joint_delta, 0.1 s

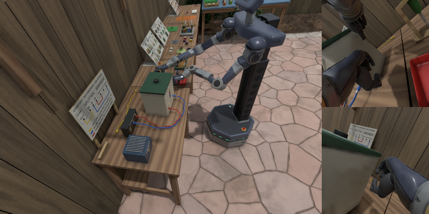R joints 20 58 -62 55 34 -12 30, 771 -59 987, 56 42 -72, 76 9 64, 6, tips 17 32 106, 18 62 107, 6 44 74, -10 40 66, -21 39 60. L joints -7 45 -62 62 -28 -67 73, 641 -42 872, 50 18 -85, -86 2 -50, 14, tips 17 -26 106, 17 -68 107, 7 -43 74, -10 -40 66, -21 -39 60. Torso joints 587. Base. Camera 777 1213 1868, 1 -71 -71, -98 13 -14

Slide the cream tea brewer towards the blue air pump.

R489494505482493514500500t500500500i500500500m500500500r500500500l500500500 L504529468412461629533499t500500500i499500500m499500500r500500500l500500500 B500500500
